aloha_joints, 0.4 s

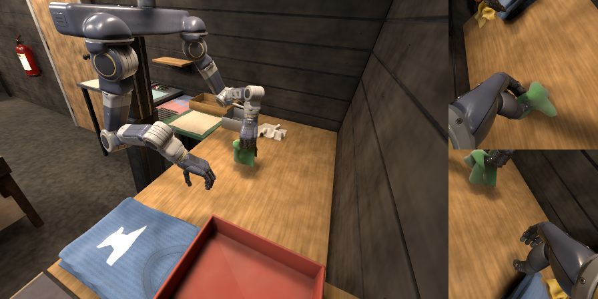R joints -19 -12 32 119 32 -82 -43, 362 -194 953, 0 0 -100, 82 58 0, 45, tips 15 16 124, 21 77 125, 4 77 125, -13 77 122, -27 80 110. L joints 43 35 -70 99 43 -98 -39, 403 142 957, -9 39 -92, -22 89 40, 8, tips 15 -36 124, 21 -59 126, 4 -59 125, -13 -55 122, -28 -56 109. Torso joints 711. Base. Camera 674 -651 1469, -36 75 -55, 89 46 5
[0.755, 0.608, -1.223, 1.729, 0.750, -1.708, -0.678, 0.08, 0.015, -0.036, 0.124, 0.021, -0.059, 0.126, 0.004, -0.059, 0.125, -0.013, -0.055, 0.122, -0.028, -0.056, 0.109, -0.328, -0.201, 0.554, 2.085, 0.559, -1.438, -0.747, 0.47, 0.015, 0.016, 0.124, 0.021, 0.077, 0.125, 0.004, 0.077, 0.125, -0.013, 0.077, 0.122, -0.027, 0.080, 0.110, 0.711, 0.000, 0.000, 0.000]

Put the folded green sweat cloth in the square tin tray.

[1.029, 0.547, -1.174, 1.890, 0.753, -1.845, -0.675, 0.00, 0.017, -0.055, 0.116, 0.020, -0.048, 0.122, 0.004, -0.052, 0.122, -0.013, -0.053, 0.121, -0.028, -0.056, 0.109, -0.328, -0.200, 0.553, 2.085, 0.558, -1.437, -0.747, 0.48, 0.015, 0.016, 0.124, 0.021, 0.076, 0.125, 0.004, 0.077, 0.125, -0.013, 0.077, 0.122, -0.027, 0.080, 0.110, 0.711, 0.000, 0.000, 0.000]
